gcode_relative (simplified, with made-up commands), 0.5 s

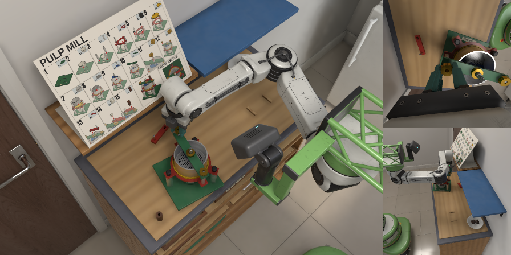R 804 182 222, 0 -1 -100, -97 -26 0, 27. Base. Camera 259 621 1359, 39 -36 -85, -67 -74 0

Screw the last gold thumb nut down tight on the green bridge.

G91 G1 X0.5 Y0.1 Z-13.2 A0.0 B0.0 C0.0 S0.4
